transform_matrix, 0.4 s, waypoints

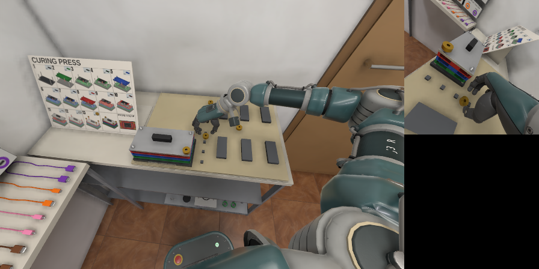R 498 -157 58, 1 1 -100, 40 92 1, 36, tips 15 21 124, 24 73 125, 6 72 125, -10 40 66, -21 39 59. Base. Head -17 53. Camera 123 -26 571, 57 -17 -80, -29 -96 0
matrix: -0.917 0.399 0.007 0.498 0.399 0.917 0.008 -0.157 -0.004 0.010 -1.000 0.058; gripper: 0.036; thumb: 0.015 0.021 0.124; index: 0.024 0.073 0.125; middle: 0.006 0.072 0.125; ring: -0.010 0.040 0.066; little: -0.021 0.039 0.059
base: 0.000 0.000 0.000
head: -0.299 0.931

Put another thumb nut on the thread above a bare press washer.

matrix: -0.917 0.399 -0.006 0.498 0.399 0.917 0.002 -0.157 0.006 0.000 -1.000 0.033; thumb: 0.015 0.022 0.124; index: 0.024 0.072 0.125; middle: 0.006 0.071 0.125
head: -0.297 0.931
